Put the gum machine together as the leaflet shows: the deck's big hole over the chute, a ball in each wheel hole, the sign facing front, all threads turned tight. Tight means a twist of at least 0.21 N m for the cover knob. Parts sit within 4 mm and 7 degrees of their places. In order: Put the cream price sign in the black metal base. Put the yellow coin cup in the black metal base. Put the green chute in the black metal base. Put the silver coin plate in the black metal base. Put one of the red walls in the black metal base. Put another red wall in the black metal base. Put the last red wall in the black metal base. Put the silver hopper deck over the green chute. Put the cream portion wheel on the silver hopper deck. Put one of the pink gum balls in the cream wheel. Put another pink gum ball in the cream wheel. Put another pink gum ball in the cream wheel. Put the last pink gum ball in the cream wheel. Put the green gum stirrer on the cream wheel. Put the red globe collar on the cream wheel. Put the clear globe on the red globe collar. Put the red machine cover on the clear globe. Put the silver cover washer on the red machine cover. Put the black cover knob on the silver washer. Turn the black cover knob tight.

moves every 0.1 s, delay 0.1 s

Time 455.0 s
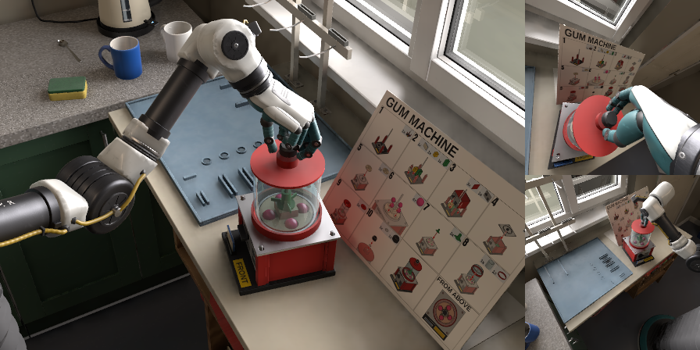C542 R510673462497600501599503488034t513521624i525569625m506571626r490543556l478542551e434667426

Rt501500500i499502500r500497504l501498505
Rt502500500i499502500r500496505l500498504
Rr500498506l501498506
hold
Rr500501503l501500504
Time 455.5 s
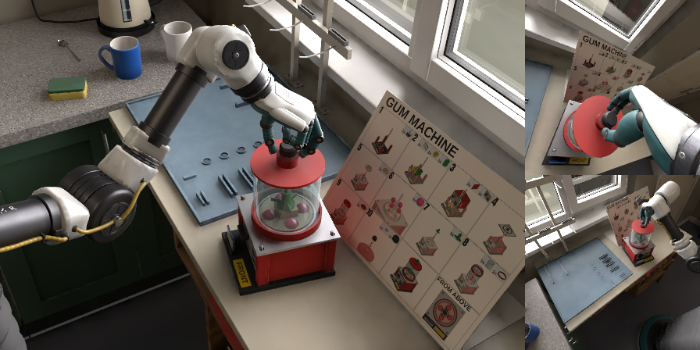C542 R510673462498600501600502500035t515521624i524571625m506571626r490540563l479539557e434670424

Rt500505500i500495500m500494500r500500503l500500502
Rr500500502
Rt500505500m500494500
Rt500504500i499500500m500494500
Rt501506498i499497499m500496498
Rt502518495i499491498m500492496r500501498l500501498
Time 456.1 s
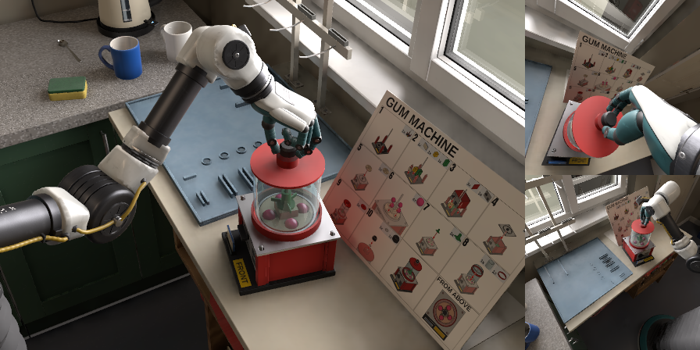C542 R511673462498600501600502500026t515525625i524568625m506565626r490540566l479539559e434670424

Rt502522493i499489497m500490495r500500497l501500497
Rl501501497
R498498500500508500500i498489497m499489496r500500497l501501497
R498498500499522500500t502521494r500500497
R498498500499532500500t502522493l500500498
R498498500499536500500t504522493i498489497r500500497l500500498
